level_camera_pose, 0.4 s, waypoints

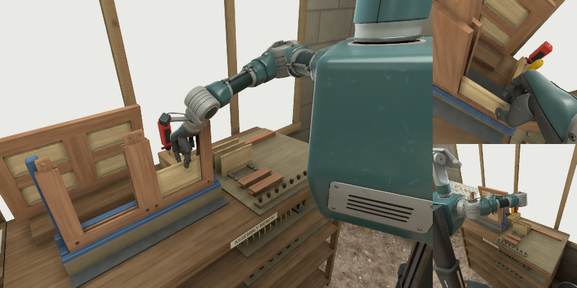R -134 380 685, -3 100 -9, -62 5 78, 13, tips 15 27 124, 15 66 125, 7 43 73, -10 39 63, -22 40 58. Base. Camera 567, -3 43 90, 100 8 0
R466595421497600491438505578013t500500500i500500500m500500500r500500500l500500500 B500500500

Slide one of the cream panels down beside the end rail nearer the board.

R465591420497599491438505578018t500495500i500505500m500500501r500501502l501499502
